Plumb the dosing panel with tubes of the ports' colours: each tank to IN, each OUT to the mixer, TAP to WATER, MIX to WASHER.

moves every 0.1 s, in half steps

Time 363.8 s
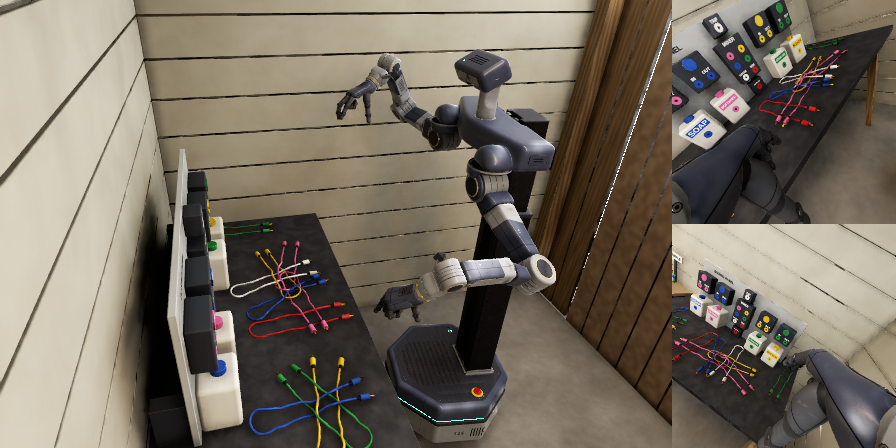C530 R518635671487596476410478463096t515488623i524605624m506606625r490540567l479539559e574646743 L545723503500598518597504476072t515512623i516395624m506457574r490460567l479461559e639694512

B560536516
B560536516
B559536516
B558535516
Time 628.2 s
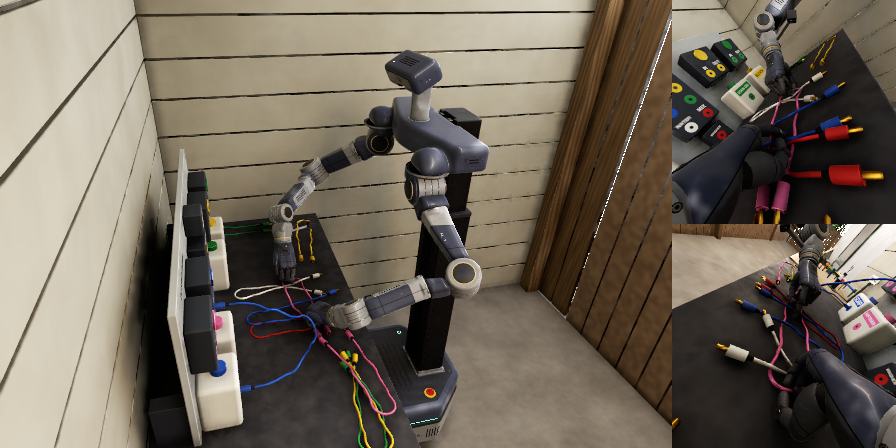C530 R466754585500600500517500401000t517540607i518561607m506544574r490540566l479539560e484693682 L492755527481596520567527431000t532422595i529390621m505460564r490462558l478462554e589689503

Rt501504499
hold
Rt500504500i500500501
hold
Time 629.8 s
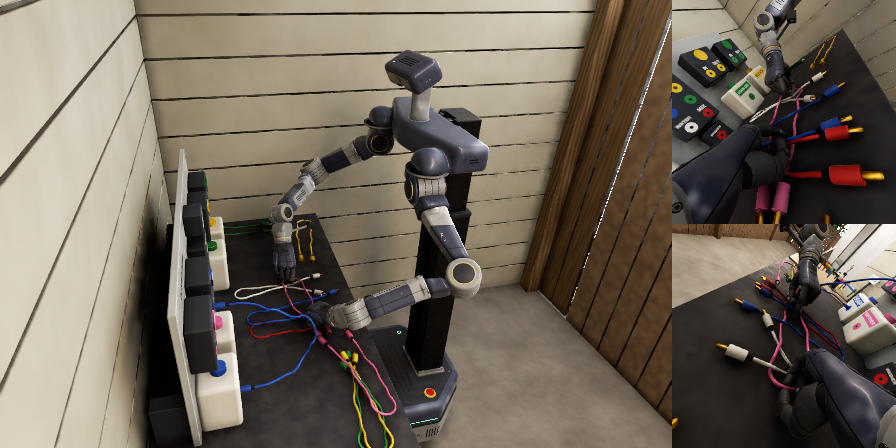C530 R466754584500600500517500401000t518543607i519561607m506544566r490541559l479540553e484693682 L492755527481596520567528431000t532422595i529390621m505460564r490462558l478462554e589689503

Rl500501499
R501502507m500501498r499501498l500501498
R501500510
R500498516l500501499
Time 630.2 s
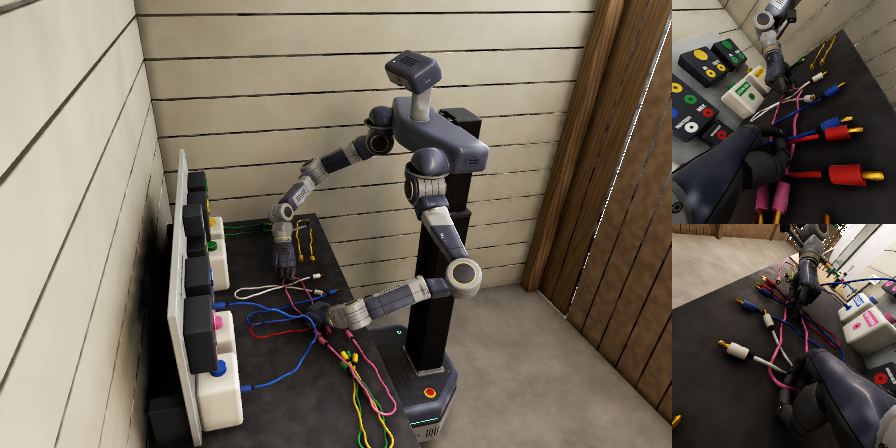C530 R466754585500600500517500401000t517544606i518561607m506545564r490542557l478541551e484693682 L492755527481596520567528431000t532422595i529390621m505460564r490462558l478462554e589689503

R498496520r500501499
R497496521m500500499
R497494521r500501499
R499494517
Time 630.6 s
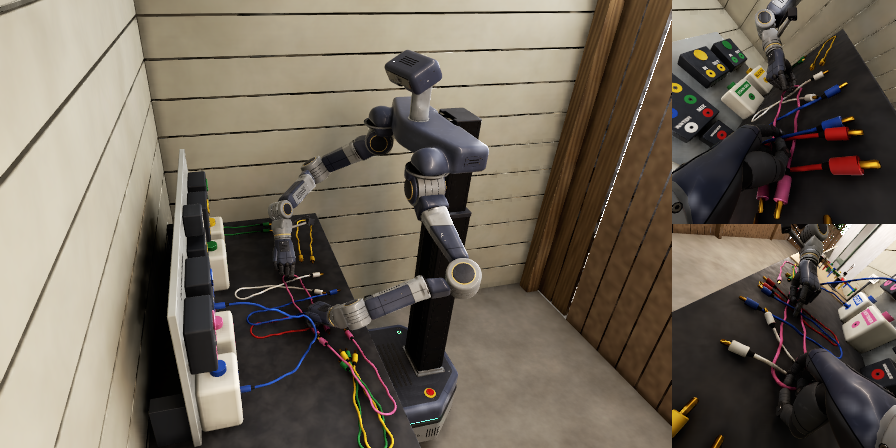C530 R465753589500600500517500401000t517544606i518561607m506545563r490543556l478542551e485693685 L492755527481596520567528431000t532422594i529390621m505460564r490462558l478462554e589689503

R499496511
R499498508
hold
Lt501500500
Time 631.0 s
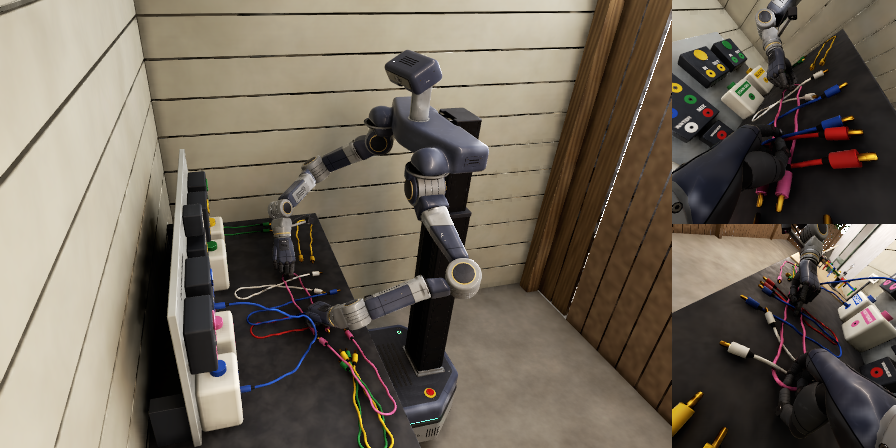C530 R465753590500600501517500401000t517544606i518561607m506545563r490543556l478542551e486693687 L492755527481596520567528431000t532422594i529390621m505460564r490462558l478462554e589689503

hold
hold
Li499501500
hold
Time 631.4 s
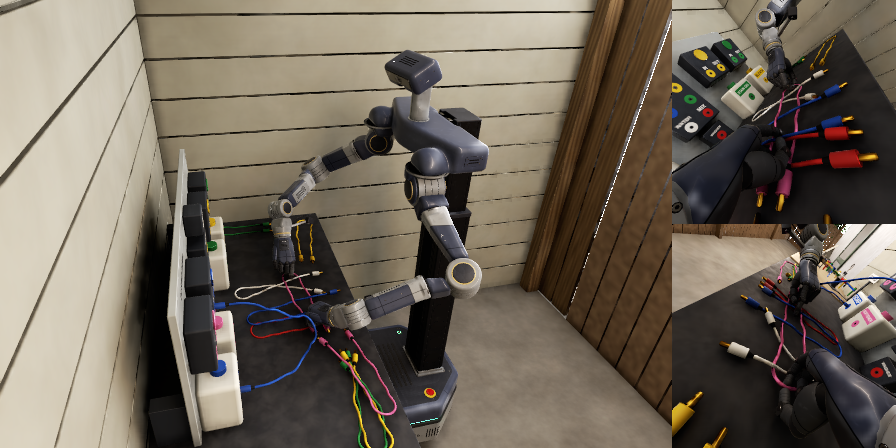C530 R465753590500600501517500401000t517544606i518561607m506545563r490543556l478542551e486693687 L492755527481596520567527431000t533422594i529390621m505460564r490462558l478462554e589689503

R501498504t501509494i501491496
R501498510 Lt500500501
R497498518t502510494
R495500525 Lt499500501
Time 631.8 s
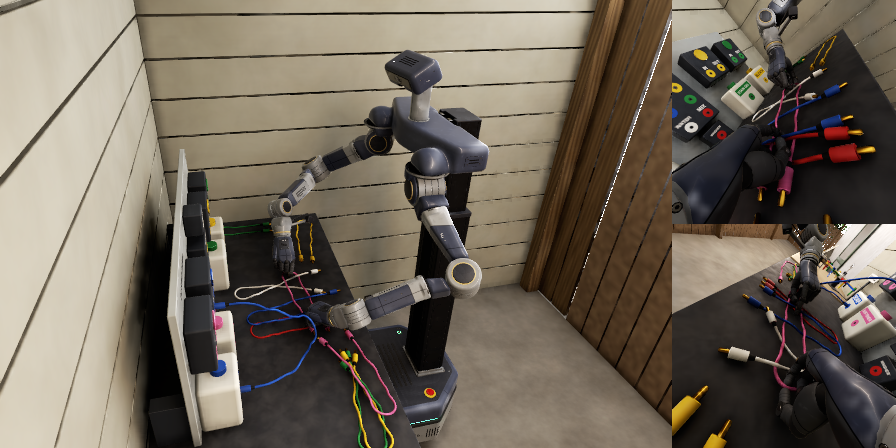C530 R464753593500600501517500401000t517544606i518561607m506545563r490543556l478542551e486693688 L492755527481596520567528431000t533422594i528390621m505460564r490462558l478462554e589689503

R493498529e504496520
R495498531e504494520
R493498532
R493498532
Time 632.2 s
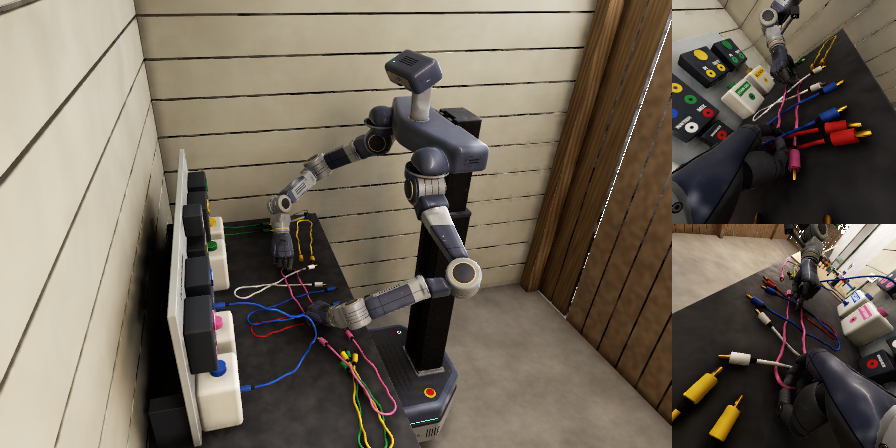C530 R463753599500600500517500401000t517544606i518561607m506545563r490543556l478542551e488693693 L492755527481596520567527431000t532421594i529390621m505460564r490462558l478462554e589688503

R495498531
R495498531
R495498531 Li500501501
R495498531
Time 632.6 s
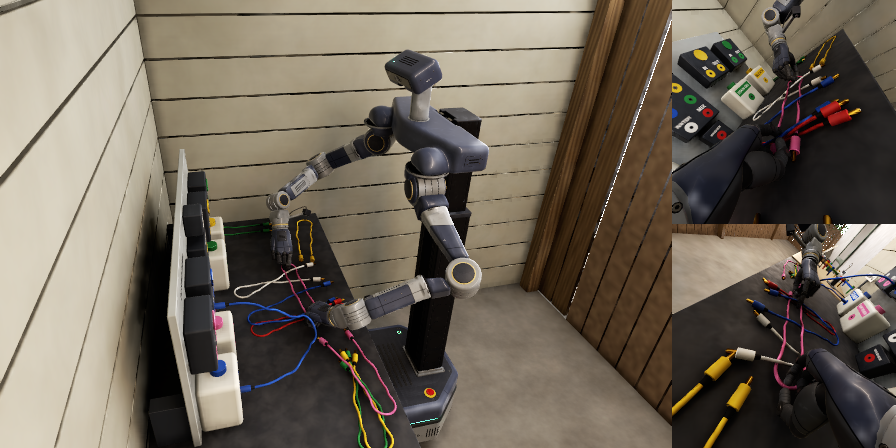C530 R461752605500600500517500401000t517544606i518561607m506545563r490543556l478542551e490693697 L492755527481596520567528431000t532422595i529388621m505460564r490462558l478462554e589689503

R495498528
R495498522 Li500504501
R497498515 Lt500500499i499506502
Li499507502
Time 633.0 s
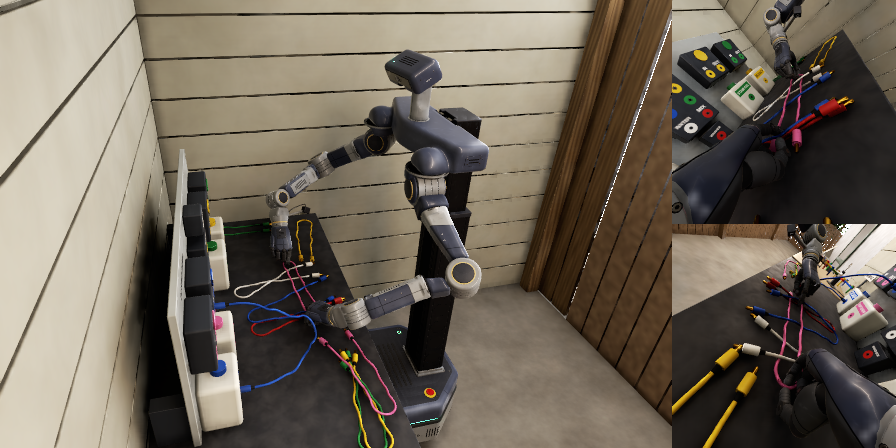C530 R461752608500600500517500401000t517544606i518561607m506545563r490543556l478542551e491693699 L492755527481596520567528431000t532422595i530387620m505460564r490462558l478462554e589689503

Li498507503
Li498507503
Li498508503
hold
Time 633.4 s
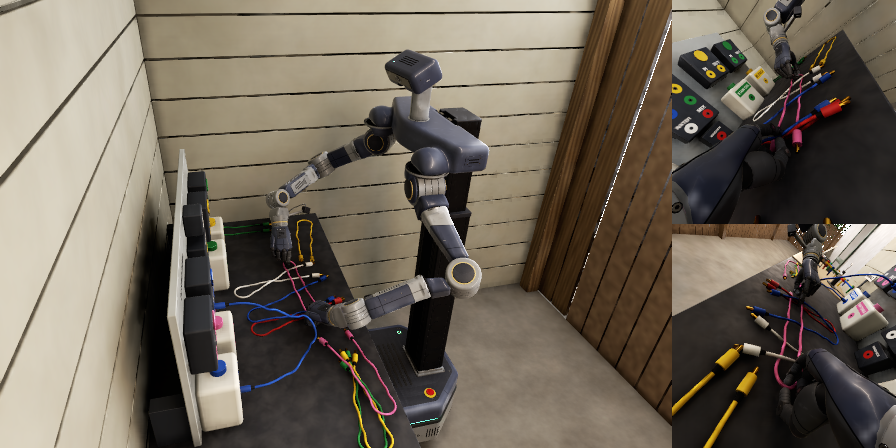C530 R461752608500600500517500402000t517544606i518561607m506545563r490543556l478542551e491693700 L492755527481596520567528431000t532422594i530388620m505460564r490462558l478462554e589689503

Li498509503
hold
R498498507i502490496
R496498511t502510493
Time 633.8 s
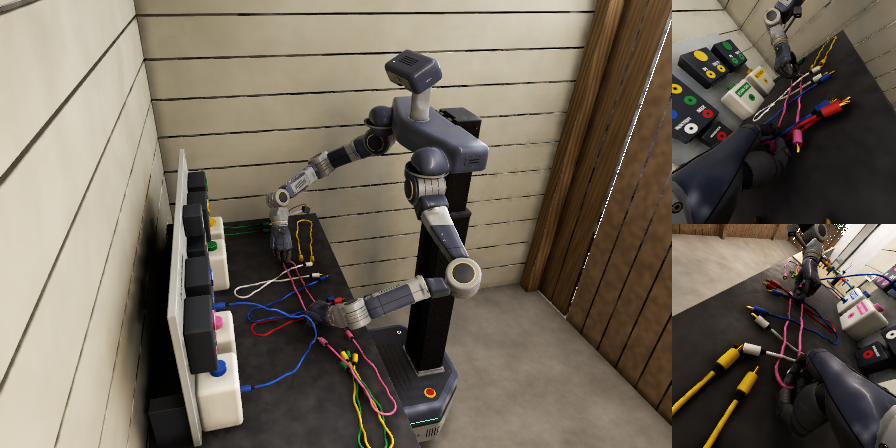C530 R460752609500600500517500402000t517544606i518561607m506545563r490543556l478542551e492693700 L492755527481596520567528431000t532422594i530389621m505460564r490462558l478462554e589689503

R494496518e501494510 Li497509503
R492494525e502492514
R491494529
R488496532 Li497510504
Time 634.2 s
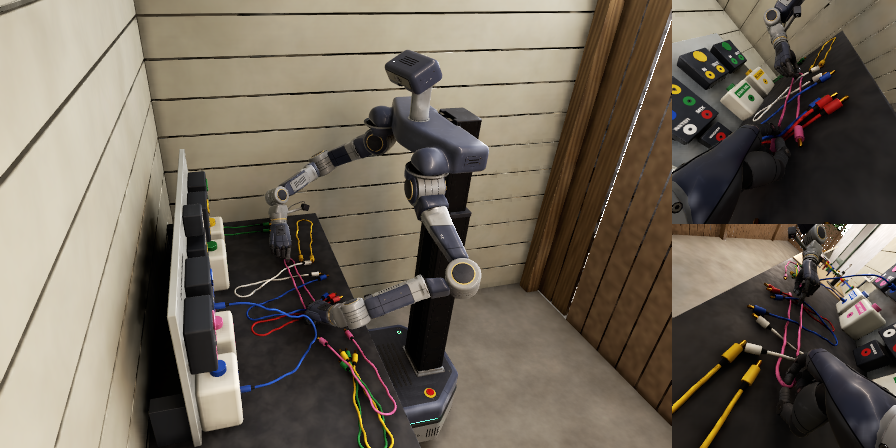C530 R460751612501600500518500402000t518546606i519562607m506545563r490543556l478542551e492692702 L492755528481596520567528431000t532422594i530387620m505460564r490462558l478462554e589689503

R486494533
R485494534
R487494534 Li496515505
R491494529 Li497514504
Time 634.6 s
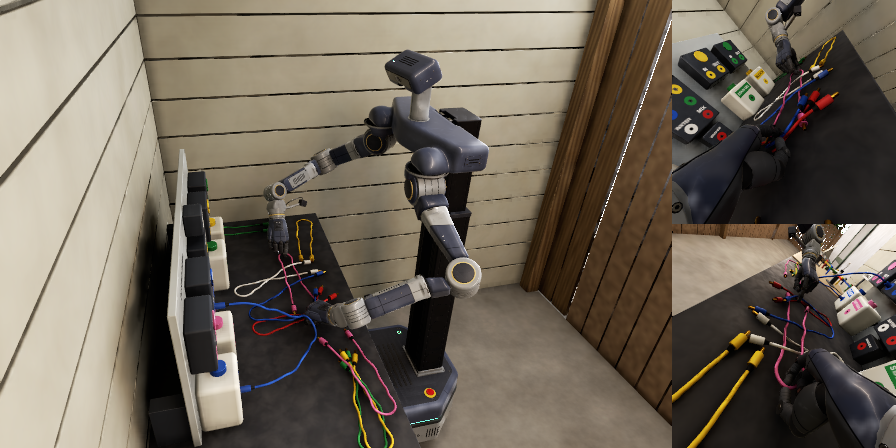C530 R457750619500600501517501401000t518545606i519561607m506545563r490543556l478542551e494692705 L492755527480596520567528431000t532422594i528390622m505460564r490462558l478462554e589689503

R494496521
R496496514
R498496507
R500498503 Li499508503
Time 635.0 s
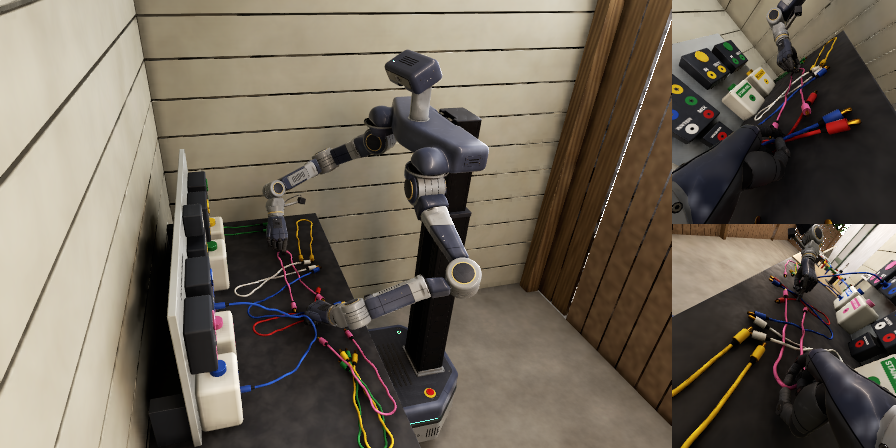C530 R456749622500600500517500401000t518545606i519561607m506545563r490543556l478542551e495692707 L492754527480596520567528431000t532422594i528393622m505460564r490462558l478462554e589689503

hold
Li499507502
hold
Li500506502
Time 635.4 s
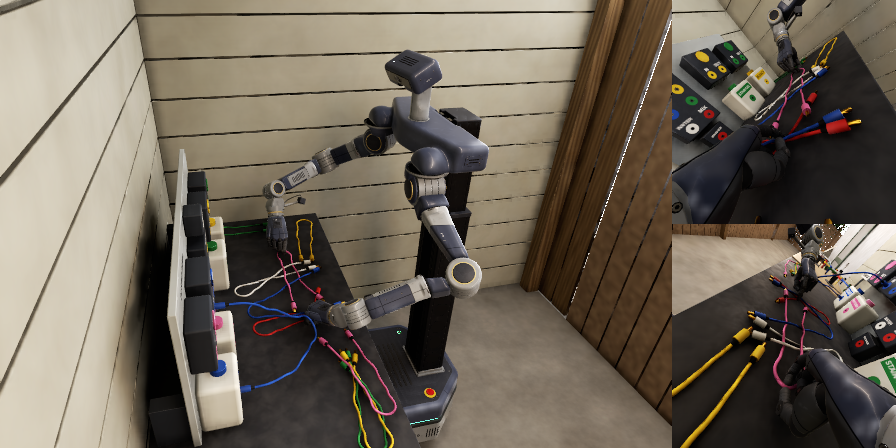C530 R456750622500600500517500401000t518545606i519561607m506545563r490543556l478542551e495692707 L492754527480596520567529431000t532422594i528393622m505460564r490462558l478462554e589689503

Li500505502
hold
R502500499 Li500505501
hold
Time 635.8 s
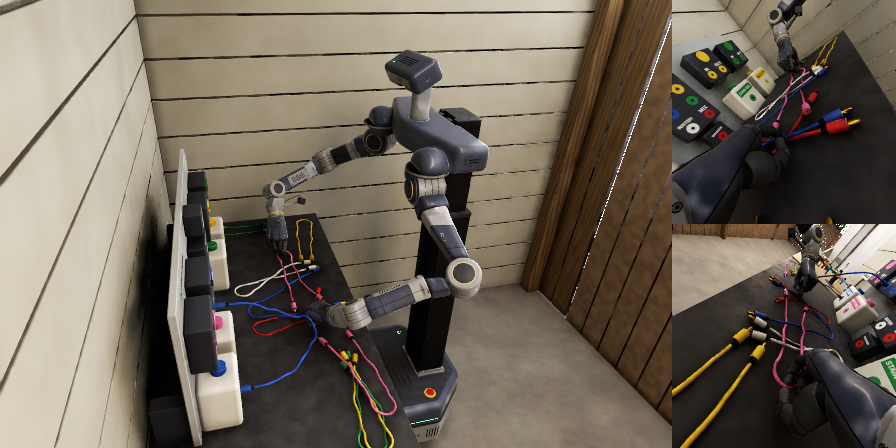C530 R456750621500600501517500401000t518545606i519561607m506545563r490543556l478542551e495692707 L492754527480596520567528431000t532422594i529392622m505460564r490462558l478462554e589689503

Li500505501
R503498500 Li499504501
R503498503
R501498507
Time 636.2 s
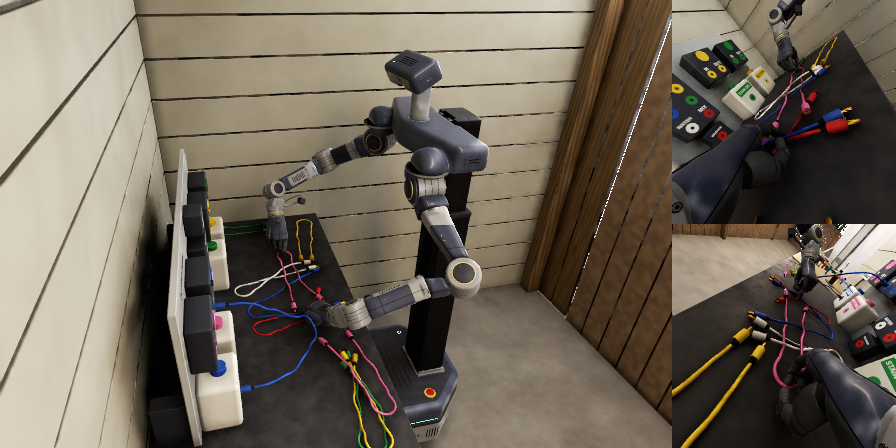C530 R456750622500600500517500401000t518545606i519561607m506545563r490543556l478542551e495692707 L492755527480596520567528431000t532422594i528391621m505460564r490462558l478462554e589689503

R498498513 Li500504502
R496498520e502494509
R492498525e503492513 Li500504502
R492498528498498501500 L501502502i500503501
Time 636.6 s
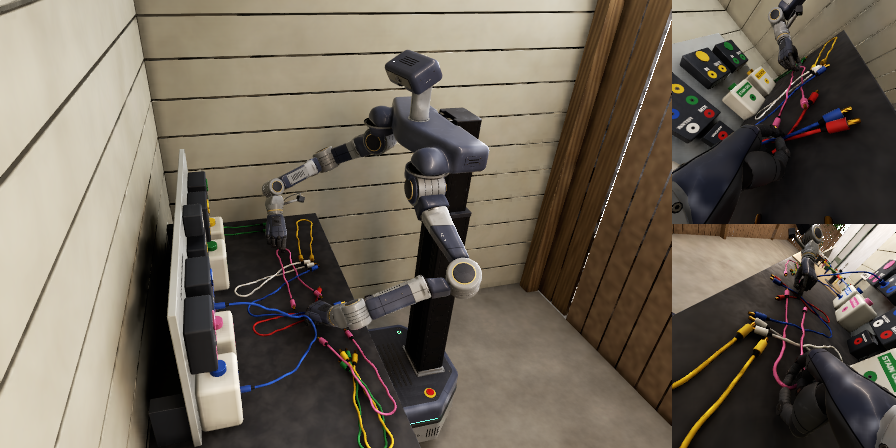C530 R454749626500600500517500401000t518545606i519561607m506545563r490543556l478542551e496691709 L492755527480596520567528432000t532422594i529391622m505460564r490462558l478462554e589689503

R494498526 L500500503
R496498520500500500500 L501494507
R498498513 L498488513499502498500
R499498508 L493478522499504498500i499500500
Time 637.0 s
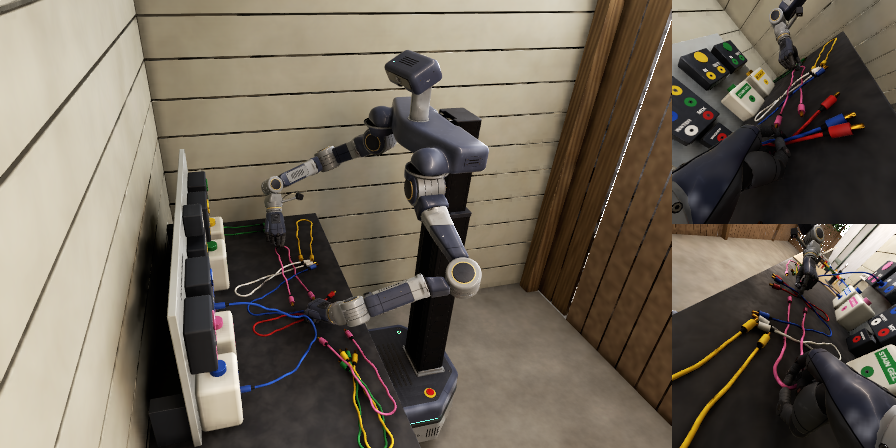C530 R453749629500600500518500402000t518545606i519561607m506545563r490543556l478542551e497691711 L491753528481596520567528431000t532422594i529394623m505460564r490462558l478462554e589688503

L489468533497504500500i500497499
L484466546498506501500e477476483
L477470556500510500500
L469480569500512500500
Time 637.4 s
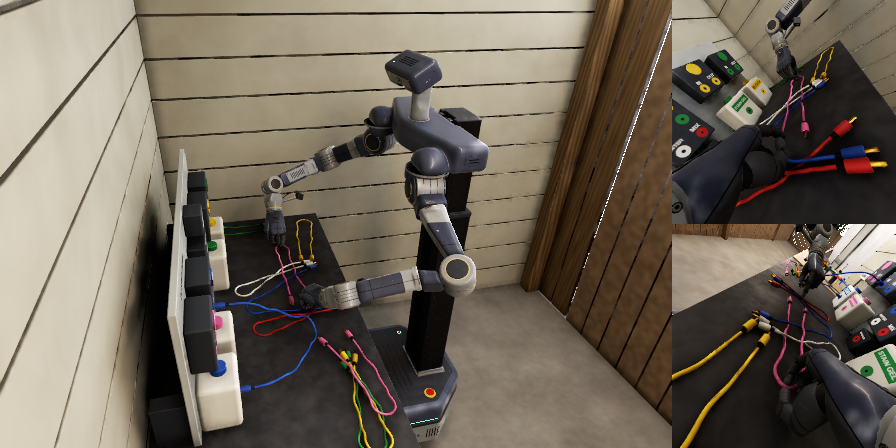C530 R453749630500600500518500402000t518545606i519561607m506545563r490543556l478542551e497691711 L486746539483596520562527427000t532422594i529391622m505460564r490462558l478462554e584684499

L465490580500514500500
L465496585500516500500e427502494
L462498588500518500500e421500497
L462500588500518500500e415504505
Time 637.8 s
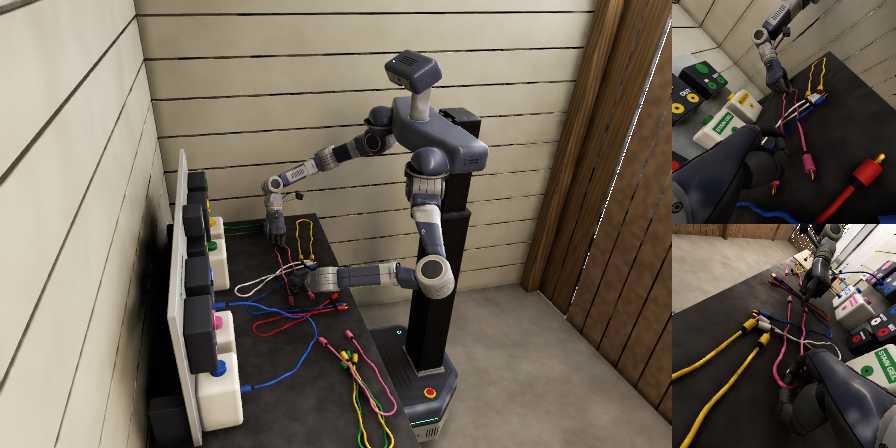C530 R453749630500600500518500402000t518545606i519561607m506545563r490543556l478542551e497691711 L478746558486596522553526419000t532422594i529391622m505460564r490462558l478462554e569684498

L462500588501518502500e415508512
L464498587501518502500e415506518
L465498588500516500500e415506523
L465500585500516500500e417506529
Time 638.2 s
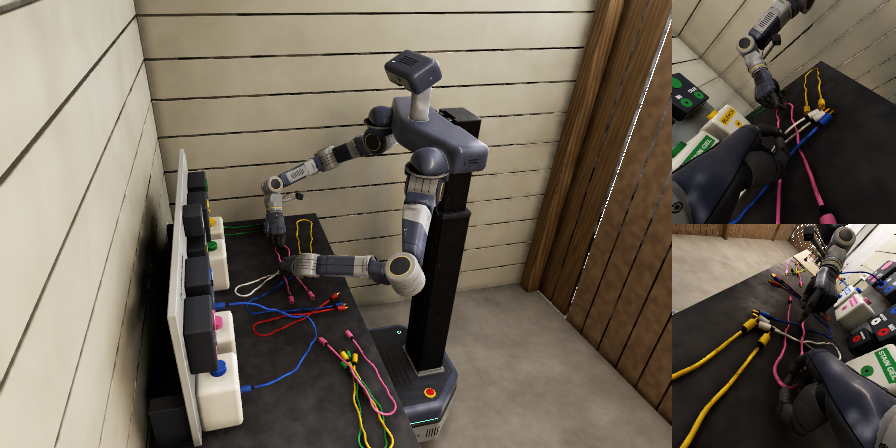C530 R453749630500600500518500402000t518545606i519561607m506545563r490543556l478542551e498691711 L470746577489596524541526413000t532422594i529391622m505460564r490462558l478462554e550685502

L467502578501514502500e425506532
L475504563501508502500
L485506550501504502500
L492504533
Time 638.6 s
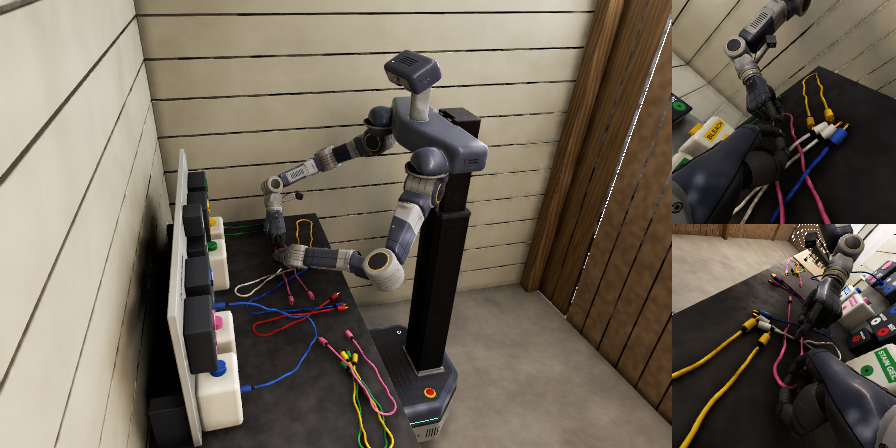C530 R453749630500600500518500402000t518545606i519561607m506545563r490543556l478542551e498691711 L464747590490596525536527411000t532422594i529391622m505460564r490462558l478462554e537686508

L496502517
L498500507498500501500
hold
hold
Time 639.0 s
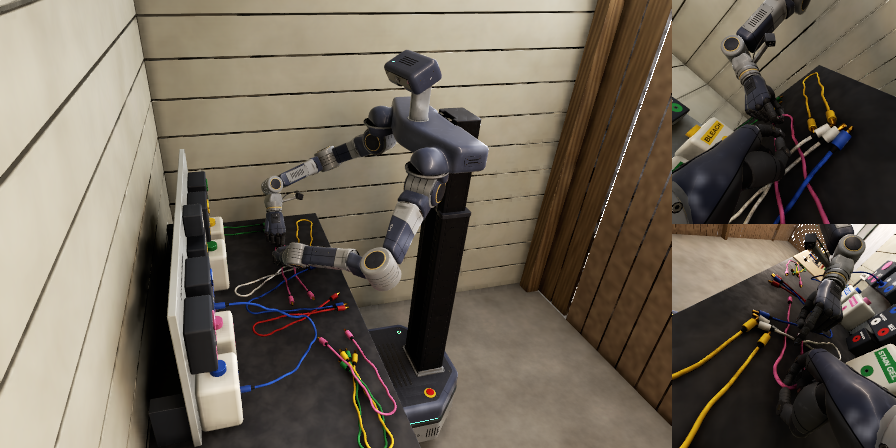C530 R453749630500600500518500402000t518545606i519561607m506545563r490543556l478542551e498691711 L464748592490596525536527411000t532422594i529391622m505460564r490462558l478462554e535686509

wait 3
L504500499
hold
hold
L502498499
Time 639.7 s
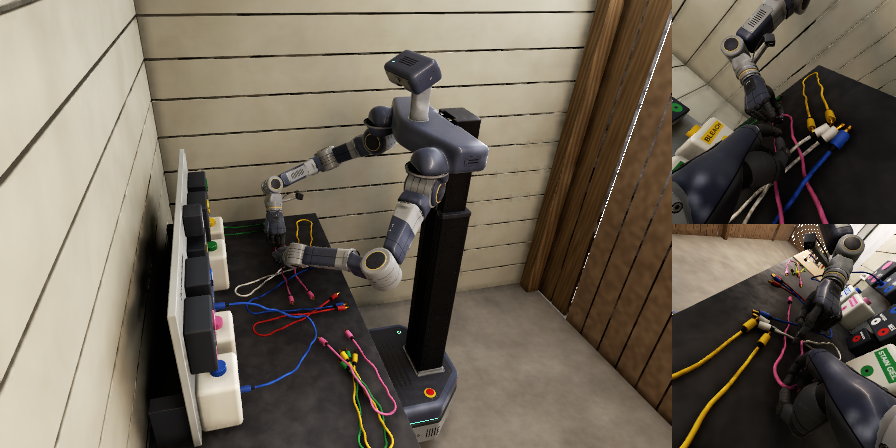C530 R453749630500600500518500402000t518545606i519561607m506545563r490543556l478542551e498691711 L464748591490596525536527411000t532422594i529391622m505460564r490462558l478462554e535686509

L499504498
L495510497
L492516497503500500500
L492520494
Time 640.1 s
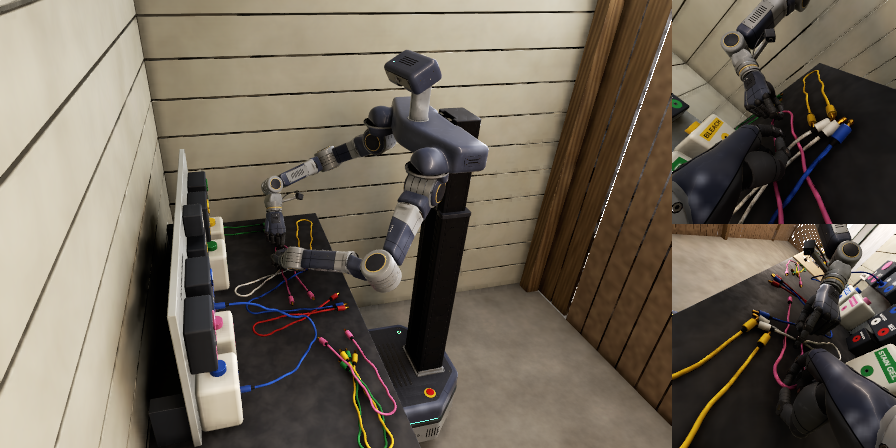C530 R453749630500600500518500402000t518545606i519561607m506545563r490543556l478542551e498691711 L462751591490596526536528411000t532422594i529391622m505460564r490462558l478462554e535689510

L496520495
L500518497
L502514499
R501498502 L503510497
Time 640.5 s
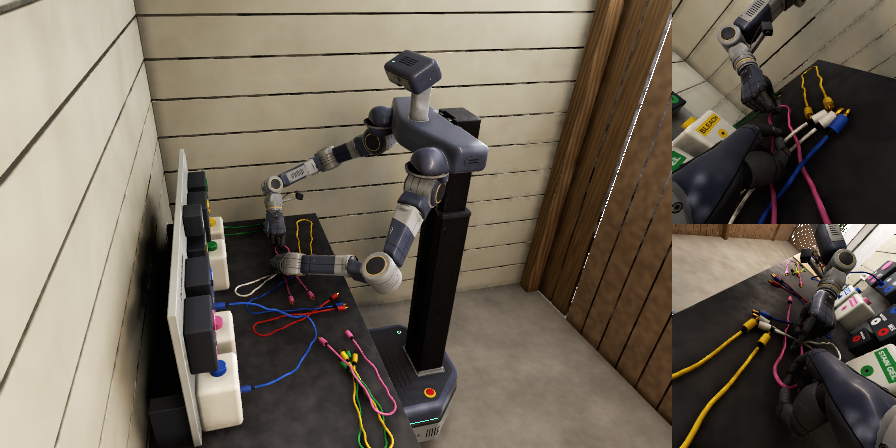C530 R453749630500600500518500402000t518545606i519561607m506545563r490543556l478542551e498691711 L462754590490596526536528411000t532422594i529391622m505460564r490462558l478462554e536692512

R500498506 L507504489e503498497
R498498513 L510500481
R496498520 L510498475
R494498524 L512500471
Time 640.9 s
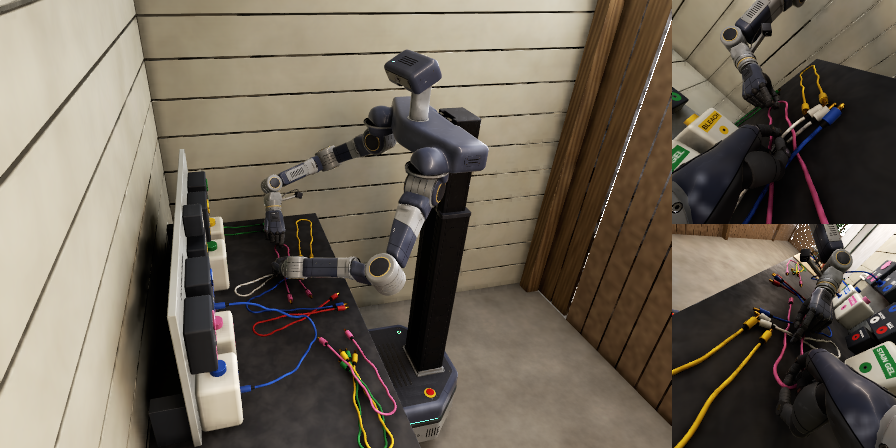C530 R452749633500600500518500402000t518545606i519561607m506545563r490543556l478542551e498691712 L463755586490596526536528411000t532422594i529391622m505460564r490462558l478462554e539692511

R492496528 L512498471
R492496531 L512498471
R493496529 L512498471
R494498526e502492509 L512500471e513496491
